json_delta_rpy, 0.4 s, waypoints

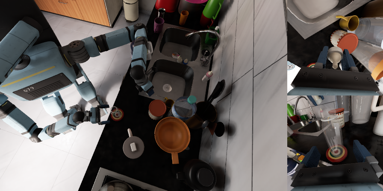R 451 277 970, 32 94 -10, 95 -32 0, 94. L 474 559 1087, 33 24 -91, 92 13 37, 39. Camera 768 356 1871, -33 19 -92, 47 88 1

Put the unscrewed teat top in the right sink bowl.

{"right": {"position": {"x": -23.5, "y": -67.3, "z": 34.5}, "rotation": {"roll": -11.5, "pitch": 3.9, "yaw": 0.0}}, "left": {"position": {"x": 3.1, "y": 101.1, "z": -24.3}, "rotation": {"roll": 4.2, "pitch": -1.2, "yaw": 0.4}, "grip": 0.31}}
